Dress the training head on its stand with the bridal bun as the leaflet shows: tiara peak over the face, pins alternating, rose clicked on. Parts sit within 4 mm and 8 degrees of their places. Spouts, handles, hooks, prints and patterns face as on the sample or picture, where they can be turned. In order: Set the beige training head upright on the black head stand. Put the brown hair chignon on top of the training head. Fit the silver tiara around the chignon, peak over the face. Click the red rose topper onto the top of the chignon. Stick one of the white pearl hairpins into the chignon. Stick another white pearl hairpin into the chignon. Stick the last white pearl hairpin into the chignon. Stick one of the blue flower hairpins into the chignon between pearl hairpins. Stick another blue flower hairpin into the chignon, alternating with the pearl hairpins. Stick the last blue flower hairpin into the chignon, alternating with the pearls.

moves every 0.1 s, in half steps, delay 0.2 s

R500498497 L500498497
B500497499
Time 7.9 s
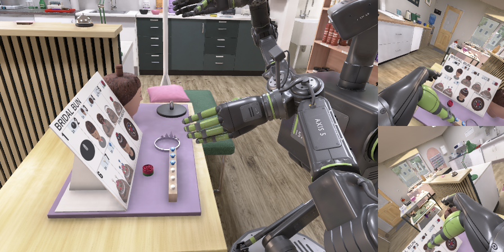C528 R496514474423536447442495581096t515488623i521606624m504606625r487607622l472604602e577540536 L512568391441551562574504567096t515512623i521394624m504394625r487393622l472396602e562572307

B501490495
B501480489
B502470483
B502461479
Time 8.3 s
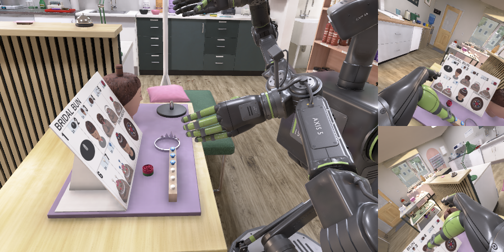C528 R496514476422536448443494582096t515488623i521606624m504606625r487607622l472604602e577540537 L511568393441551563575504567096t515512623i521394624m504394625r487393622l472396602e560572309

B503454475
L498500504 B503448473
B503444470
B503441468
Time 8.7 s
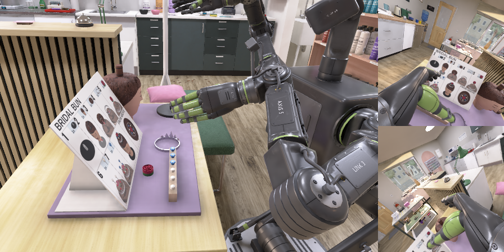C528 R493514501419536453449495586096t515488623i521606624m504606625r487607622l472604602e578540554 L502568417446551567579504561096t515512623i521394624m504394625r487393622l472396602e548572327

B503440467
B502440468
B502442469
B503446471
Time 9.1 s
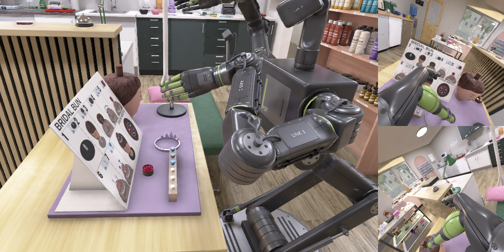C528 R492514536415536461457495590096t515488623i521606624m504606625r487607622l472604602e581540580 L493568452453552571584504553096t515512623i521394624m504394625r487393622l472396602e530572357

B503452474
B502459478
B502467482
B502476487
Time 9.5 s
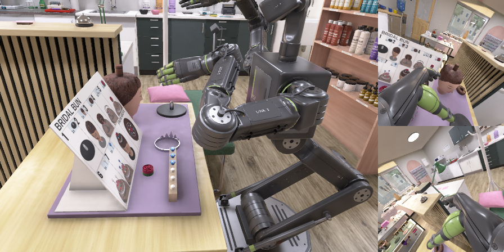C528 R494514567412536469465495593096t515488623i521606624m504606625r487607622l472604602e587540603 L488568483459552575589504546096t515512623i521394624m504394625r487393622l472396602e516572386

B501486492
hold
hold
hold
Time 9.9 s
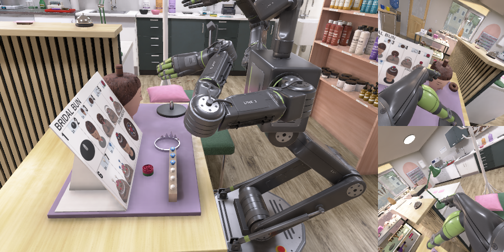C528 R496514580411536472468495595096t515488623i521606624m504606625r487607622l472604602e591539614 L486568495461552576590504543096t515512623i521394624m504394625r487393622l472396602e511572400

hold
hold
hold
hold
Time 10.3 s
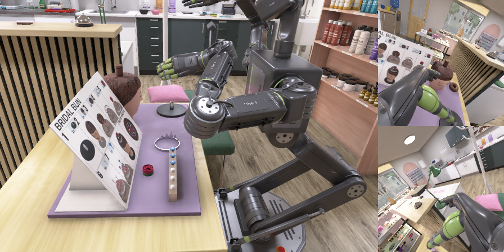C528 R496514578411536472468495595096t515488623i521606624m504606625r487607622l472604602e591540614 L487568494461551577590504543096t515512623i521394624m504394625r487393622l472396602e511572400

hold
hold
hold
hold
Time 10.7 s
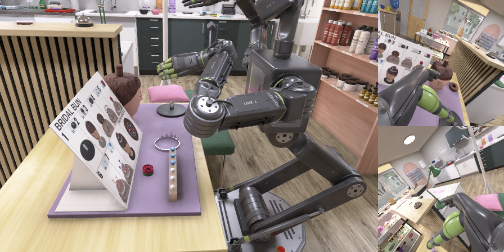C528 R496514579411536472468495595096t515488623i521606624m504606625r487607622l472604602e591540615 L487568495461551577590504543096t515512623i521394624m504394625r487393622l472396602e510572400

Rr500497501
Ri501500500m501500500r500476499l501488505
Ri502500500m502500500r501442481l505457504
Rr502439455l507437481
Ri502500500r503460449l506449455
Rl502476457
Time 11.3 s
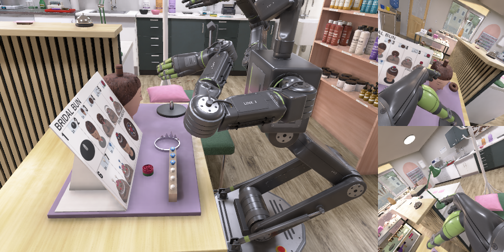C528 R496514579411536472468495595096t515488623i522605624m505606625r487565615l475577609e591540615 L487568495461552577590504543096t515512623i521394624m504394625r487393622l472396602e510572400

Rr501499487
Rl501500494
R498500501t500508501i500489501m500492500r500500496l501500496 L501496494
R499502514497500500500t500512501i500485501m500488500 L503488485497500500500
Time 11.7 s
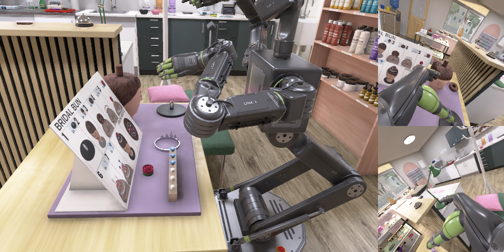C528 R496514579411536472468495595096t515488623i524605624m506606625r490540570l478539563e591540615 L487568495461552577590504543096t515512623i521394624m504394625r487393622l472396602e510572400

R498506530492502499500t500513501i500486500m500488500 L503478472493502498500
R495514548485502497500t500512500i500489500m500488500 L503466456486504496500
R492522556482502497500t500513500i500488500m500488500 L503458446483506495500
R487526547483500495500t500513500i500487500m500488500 L504462451485506494500
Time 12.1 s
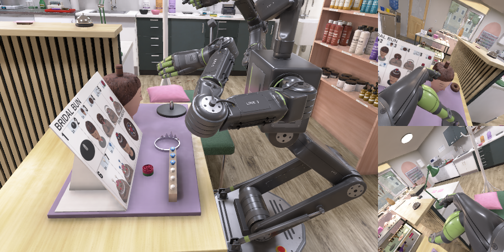C528 R496515584411535471469499595077t515500624i524590625m506594625r490540566l479539560e590544616 L487565491463555575591504542096t515512623i521394624m504394625r487393622l472396602e512570398

R484524534486498496500t500512500i500495500m501488500 L503470459489504496500
R483524530487496497500t500504500i500495500m501495500 L502472462490504498500
R483524530487496497500t500503500i500498500m500495500e452556511 L502472462490504498500
R471528524488494495500t500498500i500499500m500499500e478534505 L509468457487502497500e524472473
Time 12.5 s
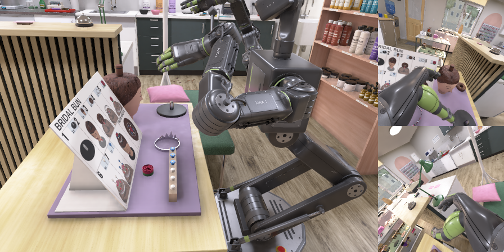C528 R493521594412533466467512594049t515515624i524578625m506580625r490540566l479539560e582557621 L488558481467564570592506538096t515512623i521394624m504394625r487393622l472396602e517565390

R453540518487488490500t500509499i500496499m500494499r500500499l500500499 L519458441485500497500
R438548509486482489500t500503500i500499500m500498500r500501500 L527452426483500498500
R424550490490478488500t501512498i499493499m500494498r500501499 L535450420483496498500e554456456
R415546466496474488500t500498500i500501500m500501500r500500501 L539448419485492497500e566446454
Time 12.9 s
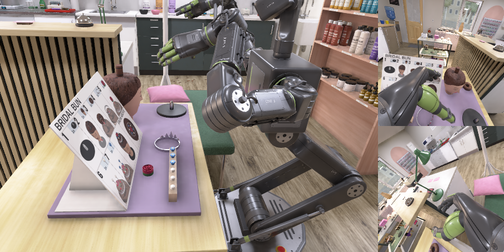C528 R485529598417534455461523589042t515518624i524575625m506576625r490540566l479539560e576565623 L491550469469571563593508536096t515512623i521394624m504394625r487393622l472396602e522559384

R413536447503472487500i500502500 L539450424487492497500e570450459
R416526435508472488500m500503501 L535458435489492496500e565458465
R421518422514472489500e373518462 L525470451492492496500e549468478
R428510415518472490500e389500456 L515478467494494499500e531480488
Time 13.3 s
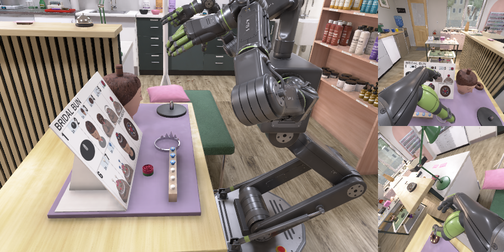C528 R468538590431540439446528579041t515519624i524575625m506575625r490540566l479539559e560571622 L499540453467578554591510540096t515512623i521394624m504394625r487393622l472396602e536549374

R435504411522474492500r500500499 L507490484497498500500
R439504410525476493500
R447502409528478493500
R452502410529478494500 L500498500
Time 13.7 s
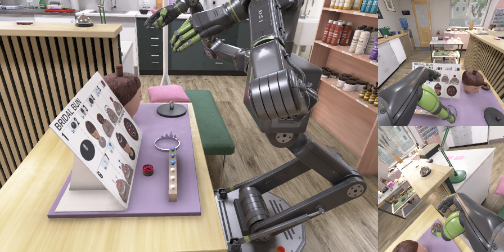C528 R453541571448554434433522571043t515518624i524576625m506576625r490540566l479539559e535573612 L502536447467580550590511543096t515512623i521394624m504394625r487393622l472396602e543545371

R458502410530478496500
R462502412530478496500
R466504411530480496500
R469510409530480496500
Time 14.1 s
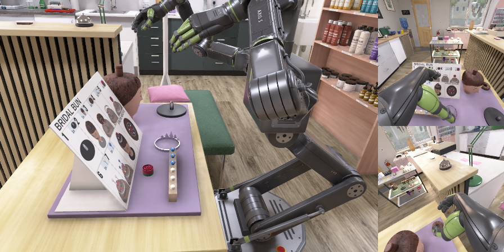C528 R443543552462570440422510562043t515518624i524576625m506576625r490540566l479539559e518567599 L501536447467580550590511543096t515512623i521394624m504394625r487393622l472396602e543545371

R471514405530478496500
R476518404527478496500e465474435
R479524401527478496500e470478434
R483530400525476495500e471486433
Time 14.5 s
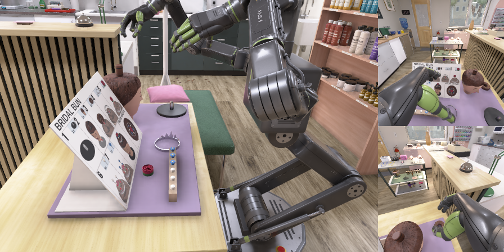C528 R436546533474584452413501549043t515518624i524576625m506576625r490540566l479539559e508561585 L501537447467580550590511543096t515512623i521394624m504394625r487393622l472396602e543545371

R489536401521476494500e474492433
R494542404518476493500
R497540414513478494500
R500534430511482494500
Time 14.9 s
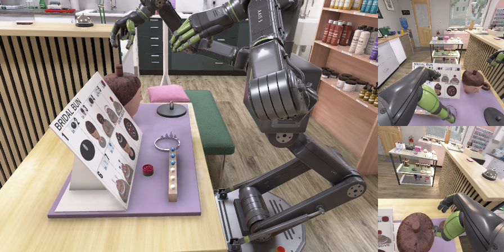C528 R433554511485592464406498533043t515518624i524576625m506576625r490540566l479539559e502558570 L501536447467580550590511543096t515512623i521394624m504394625r487393622l472396602e543544371

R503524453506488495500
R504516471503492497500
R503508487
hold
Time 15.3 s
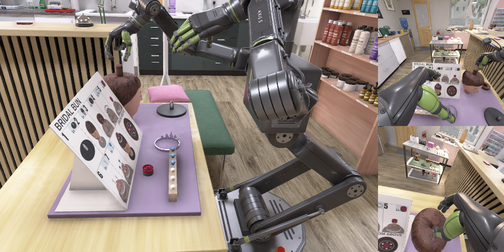C528 R433561498493595470402500521043t515518624i524576625m506576625r490540566l479539559e499558559 L501537446467580550590510543096t515512623i521394624m504394625r487393622l472396602e543545371

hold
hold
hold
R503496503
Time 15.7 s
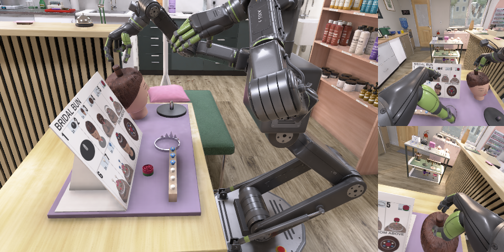C528 R433562497494595470402500520043t515518624i524576625m506576625r490540566l479539559e498559558 L501536447467580550590511543096t515512623i521394624m504394625r487393622l472396602e543545371

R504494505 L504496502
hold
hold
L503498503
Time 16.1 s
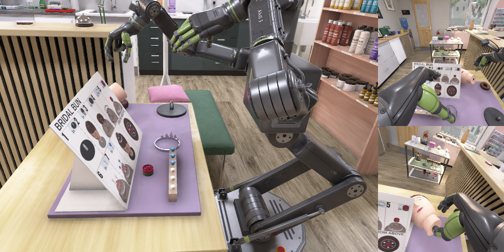C528 R434562497494595470402500520043t515518624i524576625m506576625r490540566l479539559e498559558 L502536447467580550590511543096t515512623i521394624m504394625r487393622l472396602e543544371

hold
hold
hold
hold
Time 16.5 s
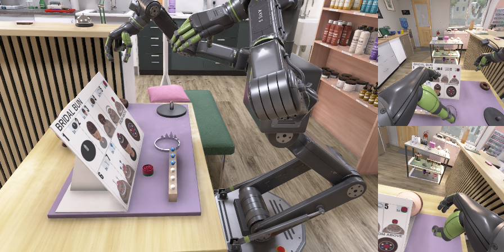C528 R434562497494595470402500520043t515518624i524576625m506576625r490540566l479539559e498559558 L502536447467580550590511543096t515512623i521394624m504394625r487393622l472396602e543544371

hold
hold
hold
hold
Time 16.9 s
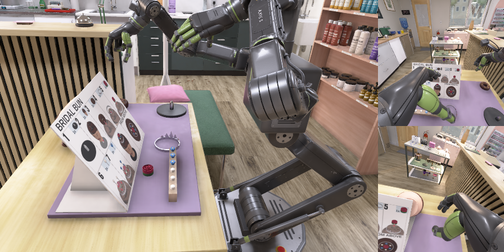C528 R434562497494595470402500520043t515518624i524576625m506576625r490540566l479539559e498559558 L502536447467580550590511543096t515512623i521394624m504394625r487393622l472396602e543544371

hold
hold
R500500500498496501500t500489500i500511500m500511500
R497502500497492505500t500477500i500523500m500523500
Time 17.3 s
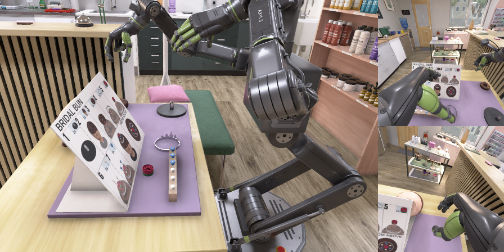C528 R434562497494595470402500520043t515518624i524576625m506576625r490540566l479539559e498559558 L502536447467580550590511543096t515512623i521394624m504394625r487393622l472396602e543544371

R496504501495486509500t500476500i500522501m500524500
R494506499493482514500t500483500i500513500
R493506498491480515500i500506500
R492508496490480513500
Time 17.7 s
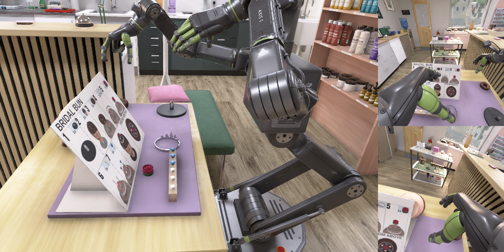C528 R433562496492594467401495512087t515496624i524599626m507598625r490540566l479539559e498561560 L502536447467580550590511543096t515512623i521394624m504394625r487393622l472396602e543544371

R492508496490478513500
R492508496487476513500
R492508496487476513500
R490508498487476513500
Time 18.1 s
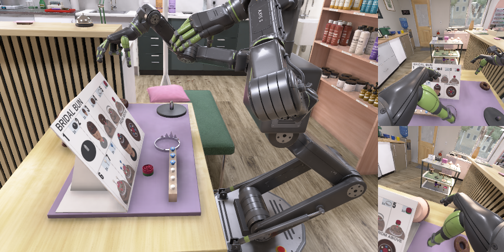C528 R430564495488590458401485497095t515492624i524602626m507601625r490540566l479539559e499568565 L502536447467580550590511543096t515512623i521394624m504394625r487393622l472396602e543544371

R490510498487476513500
R490510498486478511500
R491510495488476510500
R489508493488476510500
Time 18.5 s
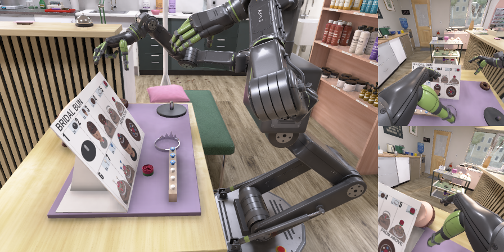C528 R428567494488585448405475481095t515492624i524602626m507601625r490540566l479539559e500575569 L502536447467580550590511543096t515512623i521394624m504394625r487393622l472396602e543544371

R488510495486476511500
R489510496486476511500
R489510496486476511500
R489510496486478511500
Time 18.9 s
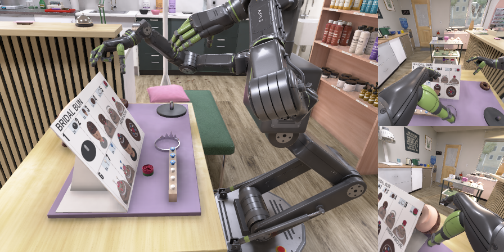C528 R425569492492578438412465467095t515492624i524602626m507601625r490540566l479539559e500581568 L502536447467580550590511543096t515512623i521394624m504394625r487393622l472396602e543544371

R489510493486478511500
R489510493488476510500
R489510493488476510500
R491510495486476509500
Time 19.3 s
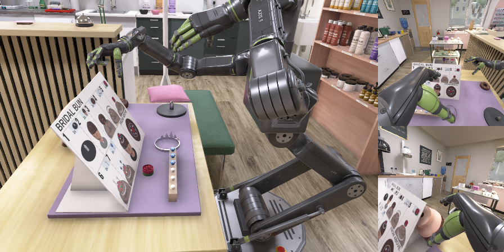C528 R422571490497571430422455457095t515492624i524602626m507601625r490540566l479539559e500586565 L502536447467580550590511543096t515512623i521394624m504394625r487393622l472396602e543544371

R491510495486478509500
R493508495489482509500
R495506497492486506500
R497502497494490505500
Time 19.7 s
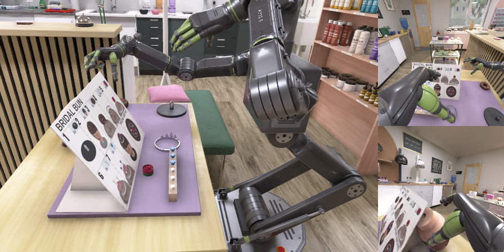C528 R420573489506564423433445450095t515492624i524602626m506601625r490540566l479539559e498587557 L502536447467580550590511543096t515512623i521394624m504394625r487393622l472396602e543544371

R500498500497494503500
hold
hold
hold
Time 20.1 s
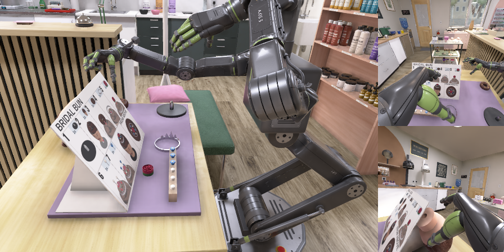C528 R419574488509561421438442447095t515492624i524602626m506601625r490540566l479539559e497584553 L502536447467580550590511543096t515512623i521394624m504394625r487393622l472396602e543544371

R501502492498502501500
R502506480498504501500
R503510475500504500500
R503510475500504500500
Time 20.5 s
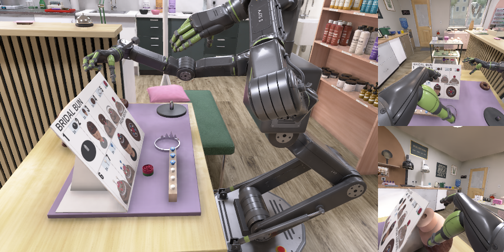C528 R419574487508561421438441448095t515492624i524602626m506601625r490540566l479539559e497585552 L502536447467580550590511543096t515512623i521394624m504394625r487393622l472396602e543544371

R503510475498504501500
R503512475498504501500
R504514476
R507512477
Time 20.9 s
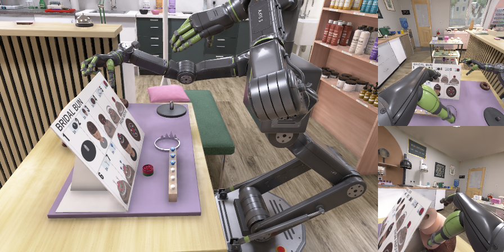C528 R419577481506560420436441450095t515492624i524602626m506601625r490540566l479539559e498588551 L502536447467580550590511543096t515512623i521394624m504394625r487393622l472396602e543544371

R507514477e502508496
R505514478
R503512482
R505508483
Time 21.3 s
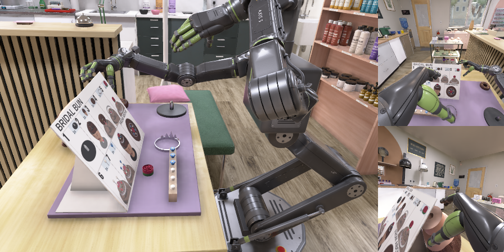C528 R420581475505560420436441451095t515492624i524602626m506601625r490540566l479539559e498591549 L502536447467580550590511543096t515512623i521394624m504394625r487393622l472396602e543544371

R504506486
R504506489
R505506491
R505506491
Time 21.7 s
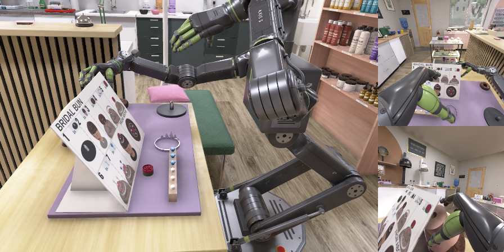C528 R420583471505560420436441451095t515492624i524602626m506601625r490540566l479539559e498592547 L502536447467580550590511543096t515512623i521394624m504394625r487393622l472396602e543544371

R504506489
R504506489
hold
hold
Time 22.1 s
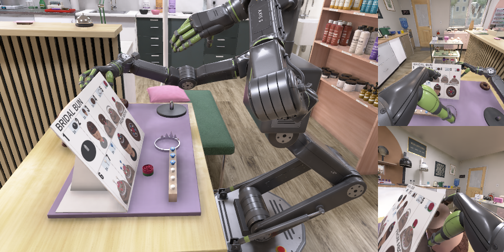C528 R421585469505560420436441451095t515492624i524602626m506601625r490540566l479539559e499593546 L502536447467580550590511543096t515512623i521394624m504394625r487393622l472396602e543544371

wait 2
Rt500505500i500497500m500495500
hold
Rt500505500i500497500m500495500
Rt500504500i500497499m500495500
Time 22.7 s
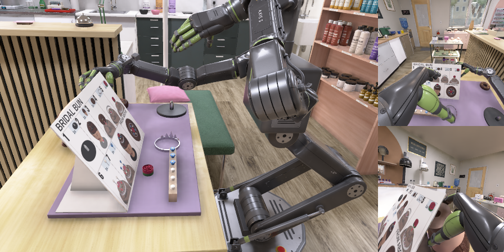C528 R421585468505560420436441451093t515493624i524601626m506601625r490540566l479539559e499594545 L502536447467580550590511543096t515512623i521394624m504394625r487393622l472396602e543544371

Rt500505500i500496500m500495500
Rt500505500i500496500m500495500
Rt500505500i500495500m500495500
Rt500504500m500495500
